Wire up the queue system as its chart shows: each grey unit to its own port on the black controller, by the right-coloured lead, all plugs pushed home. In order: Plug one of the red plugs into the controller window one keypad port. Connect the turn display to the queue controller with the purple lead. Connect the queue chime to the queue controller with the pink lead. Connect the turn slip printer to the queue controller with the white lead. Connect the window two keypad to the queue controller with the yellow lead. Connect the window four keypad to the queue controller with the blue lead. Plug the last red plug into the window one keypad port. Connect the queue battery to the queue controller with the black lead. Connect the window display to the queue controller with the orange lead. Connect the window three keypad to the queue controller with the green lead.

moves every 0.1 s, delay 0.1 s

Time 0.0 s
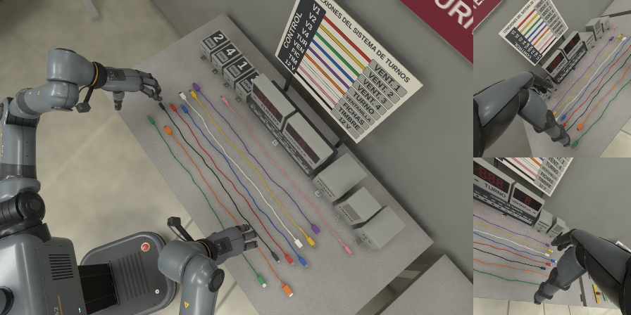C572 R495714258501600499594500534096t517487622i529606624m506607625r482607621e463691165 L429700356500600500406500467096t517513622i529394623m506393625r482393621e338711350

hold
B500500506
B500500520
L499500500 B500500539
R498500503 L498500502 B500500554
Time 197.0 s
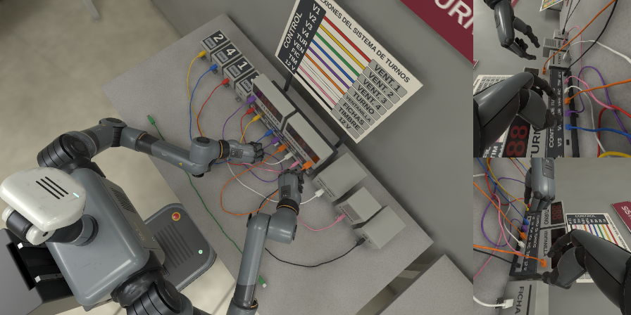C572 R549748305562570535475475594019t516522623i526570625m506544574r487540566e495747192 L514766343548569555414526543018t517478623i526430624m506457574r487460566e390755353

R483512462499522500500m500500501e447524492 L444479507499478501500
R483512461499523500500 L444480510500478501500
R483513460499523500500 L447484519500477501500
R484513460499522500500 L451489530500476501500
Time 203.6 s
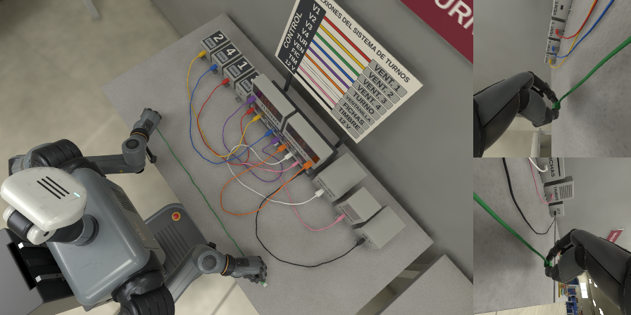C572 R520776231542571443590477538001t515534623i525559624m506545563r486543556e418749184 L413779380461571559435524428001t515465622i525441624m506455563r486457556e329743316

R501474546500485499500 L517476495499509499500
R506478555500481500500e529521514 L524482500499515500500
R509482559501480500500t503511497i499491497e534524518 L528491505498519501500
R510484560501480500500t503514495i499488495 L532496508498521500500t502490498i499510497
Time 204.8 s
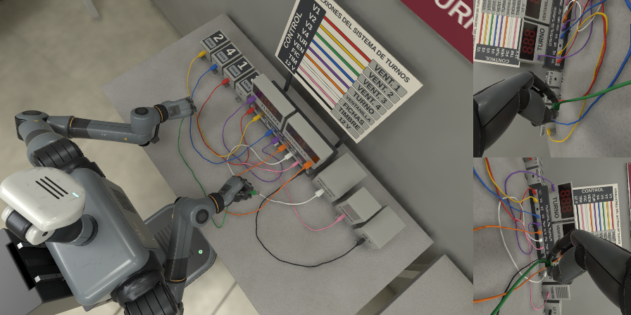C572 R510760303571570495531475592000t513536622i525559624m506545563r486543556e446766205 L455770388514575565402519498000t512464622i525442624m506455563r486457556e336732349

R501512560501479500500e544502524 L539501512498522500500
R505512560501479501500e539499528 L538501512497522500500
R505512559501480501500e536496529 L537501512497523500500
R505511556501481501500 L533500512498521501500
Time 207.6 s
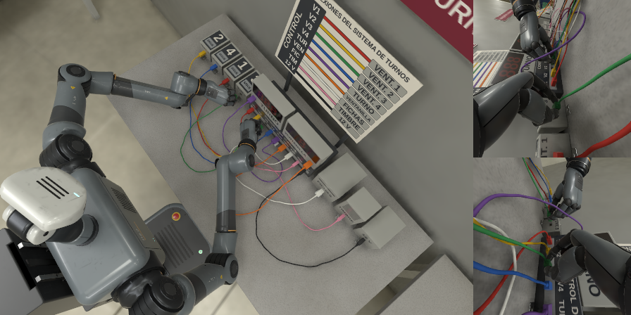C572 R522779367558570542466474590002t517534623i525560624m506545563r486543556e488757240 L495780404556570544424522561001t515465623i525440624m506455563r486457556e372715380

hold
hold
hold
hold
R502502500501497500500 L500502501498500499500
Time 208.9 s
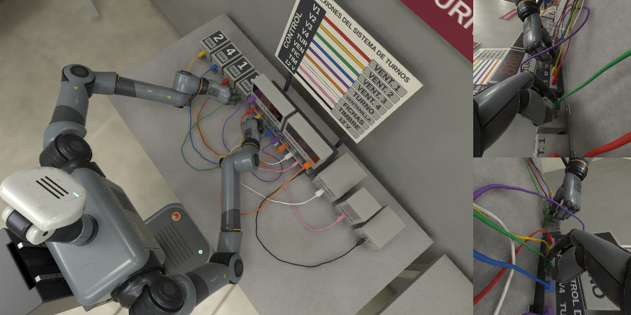C572 R523780369556569545461474588001t516535622i525560624m506545563r486543556e492755240 L497781405558570542425526560001t515465623i525441624m506455563r486457556e375716380

R505502503t501512496i499489496 L505501504500499500500t502487496i499512496
R505502503t501514495i499487495 L504502504t502485495i499514495
Rt503516495i499485494 Lt503482494i499516493
Rt503518494i498483493 Lt504480492i499518492
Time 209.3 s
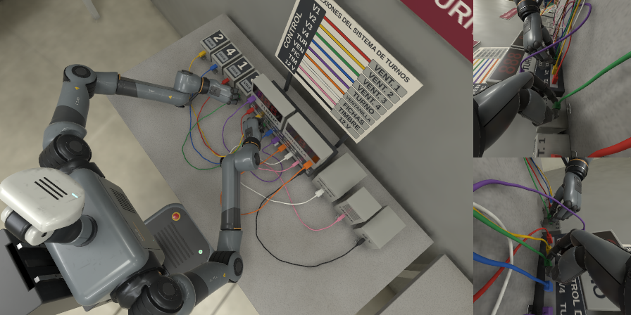C572 R524780370556570545462474589001t515535622i525559624m506545563r486543556e492754241 L498781406557570542424526560001t515465623i525441624m506455563r486457556e376716380

Rt504521492i499481491 Lt504478491i498520491
hold
L503501502499500501500
R505502502501498501500 L504501503498500501500
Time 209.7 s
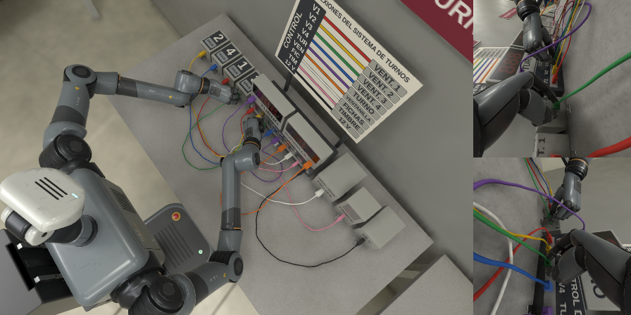C572 R524780370556570545462474589000t515535622i525559623m506545563r486543556e492754241 L498781406557570542424526559000t513464622i525442624m506455563r486457556e376716380

R508502502502497502500 L505501505497499501500
R509503503501499501500 L507502506
R510504505500501500500 L508503507500499501500
R510504506501502500500 L509503509500499500500
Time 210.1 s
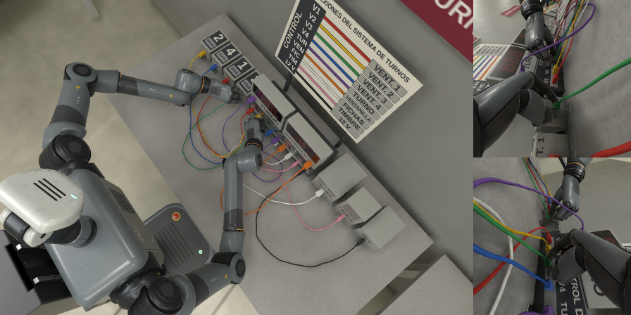C572 R525780370554570547460472587000t514535622i525558623m506545563r486543556e494753241 L498781406556573540423527558000t513464622i525442624m506455563r486457556e378714381

R511505507 L510504509500498500500
R510506507499501500500 L510504509
R510504506498501499500 L510505507501499501500
R511505506499501500500 L509505508
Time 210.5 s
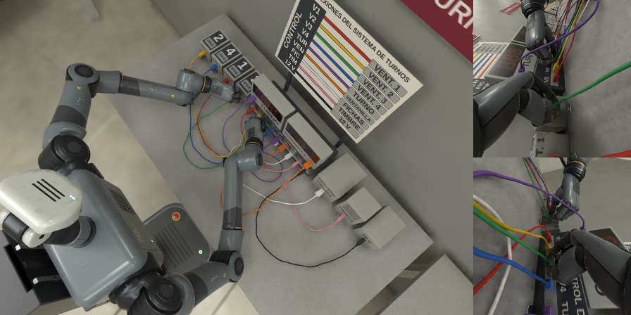C572 R526780371555569547462472588000t515535622i525558623m506545563r486543556e493753243 L500781407555573541422527557000t513465622i525442624m506455563r486457556e380715381

R511505505
R511504505500500500500 L508503509500501500500
R511503505500499500500
hold
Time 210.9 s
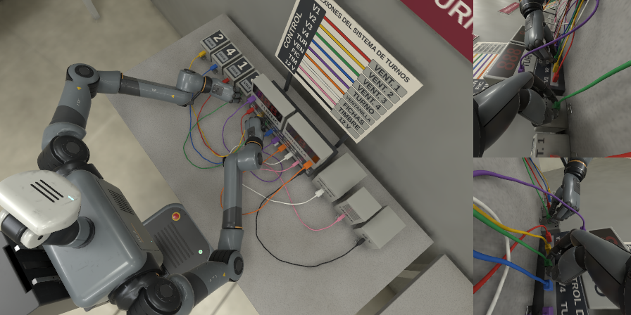C572 R526780371555570546462472588000t515535622i525558623m506545563r486543556e493753243 L500781407555573541423527557000t514465622i524442624m506455563r486457556e380715381

hold
R507502503t504517494i499484494 L505502505t505481494i499516493
R503500501t501507498i499493498 L502501502t502492498i499507498
R501500501t500499500i500500499 L501500501t500501500i500499500
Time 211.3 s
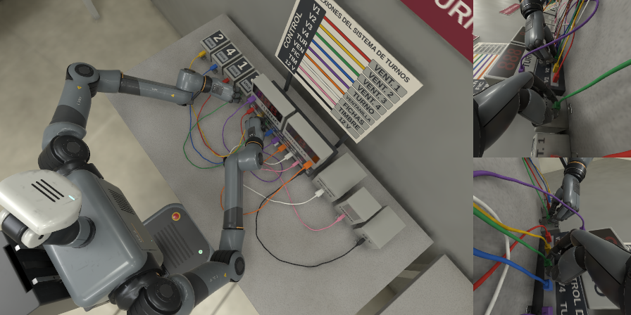C572 R526780371554570547461472588000t515535622i525559623m506545563r486543556e494753242 L500780407555573541423527557000t514465622i525442624m506455563r486457556e380715381

R500498501i500501500 L500499500
R499493499t500498500i500501500 L499494500t500501500i500498500
R498488498t500498500i500501500 L498488498t500501500i500498500
R495483496t500495500i500504500m500500501r500500501 L495481496t500505500i500496500m500500501
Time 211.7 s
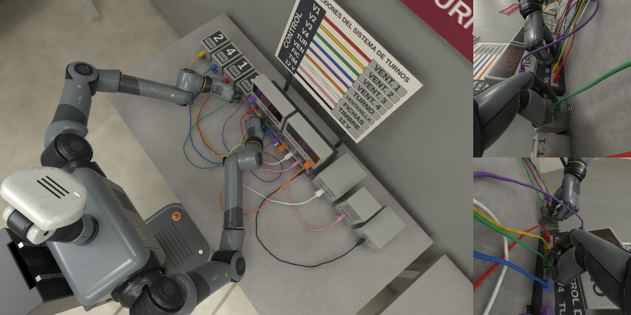C572 R526779371555570547461472588003t515533622i525561624m506545563r486543556e494753241 L500780407555573541423527558003t514467623i525440624m506455563r486457556e378714381

R491479493t501491501i501507501m500499505r500499505 L489478494t502509500i501492500m500501505r500501504
R483477484m500498507r500497506 L478477490t503509501i501492501m500500506r500501505
R475477475t501494501i500505501m500498508r500498507 L467477483m500500506r500501505
R469479467m500500506r500499505 L458478479m500500506r500501505
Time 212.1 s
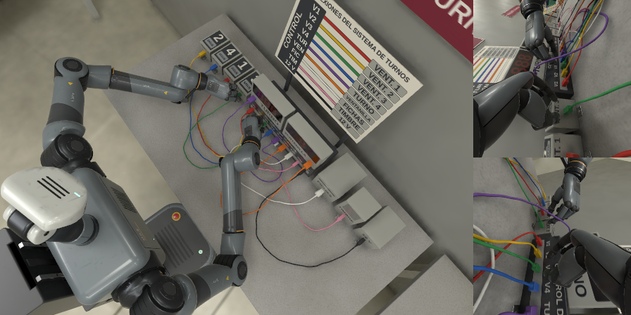C572 R521770367555570547461472588013t516526623i525567624m506544567r487541560e495754237 L495771404555573541423527558013t515474623i525433624m506456567r487458559e371708381

R467481463t501498500i500502500m500501505r500500504 L455481478500500499500i500499500m500501505r500501505
R470485465r500500503 L459485480m500501504r500501504
R474488470i500501500 L464488483r500501503
R477490474 L468489485
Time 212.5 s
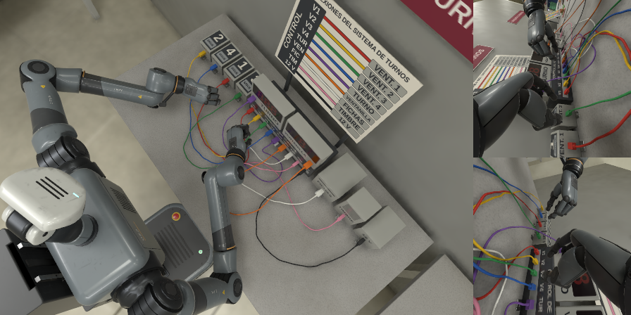C572 R508762352555569547461471587017t517523623i526569625m506544574r487540566e491758225 L476762395556572541423527558017t516477624i526430625m506456574r487459565e351702374

R478491476 L470489486
R479490476 L470489486500499500500
R481491479 L473491488
R485493483 L479493492
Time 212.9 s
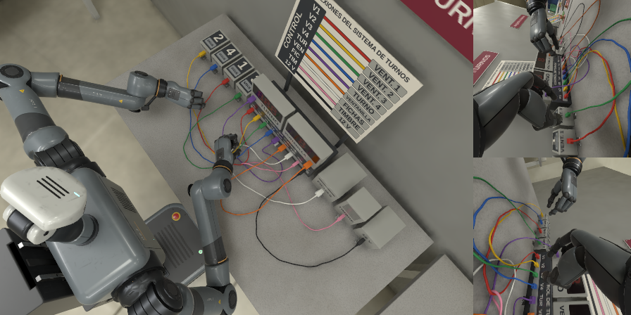C572 R498757341555569547461471588018t517522623i526570625m506544575r487540567e487760216 L463757388556572541423527558017t516477624i526430625m506457574r487460567e338695365

R491496490 L487496496
R496499496 L494499499
hold
L500500501
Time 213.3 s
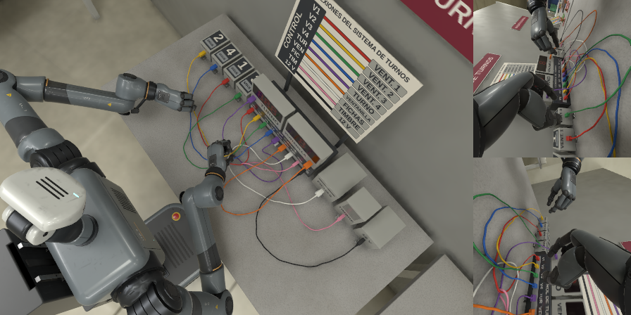C572 R493755336555569547461471588018t517522623i526570625m506544575r487540567e484761212 L457755385556572541423527558017t516477624i526430625m506457574r487460567e333692361

hold
hold
hold
hold
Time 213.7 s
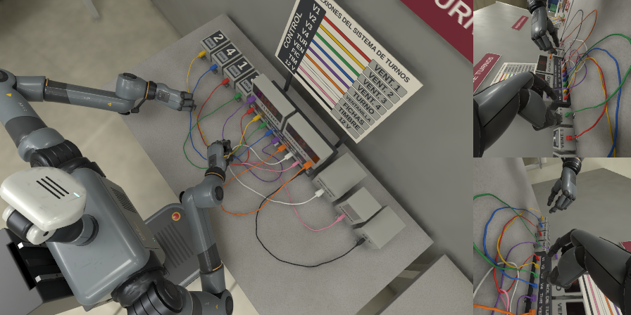C572 R493755336555570547461472588018t517522623i526570625m506544575r487540567e484761212 L457755385556572541423527558017t516477624i526430625m506457574r487460567e333692361

hold
hold
hold
hold
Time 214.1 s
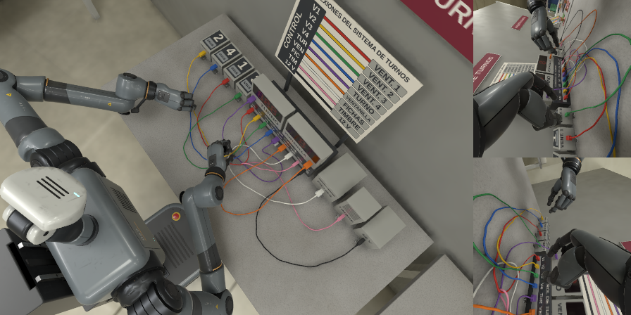C572 R493755336555570547461472588018t517522623i526570625m506544575r487540567e484761212 L457755385556572541423527558017t516477624i526430625m506457574r487460567e333692361

done
